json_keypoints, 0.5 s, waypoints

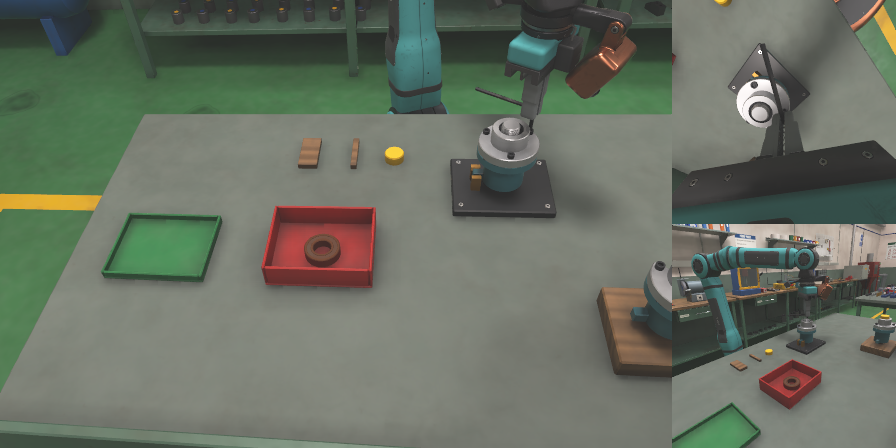R 454 176 143, 1 1 -100, -87 50 0, 4. Camera 1178 55 662, -67 -16 -73, -16 98 -7
{"arm": {"points": [452.9, 174.6, 263.5, 464.6, 169.7, 143.5, 443.6, 181.8, 143.5]}}

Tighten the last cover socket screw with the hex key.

{"arm": {"points": [460.0, 174.8, 262.4, 466.7, 182.6, 142.4, 450.8, 169.8, 142.5]}}
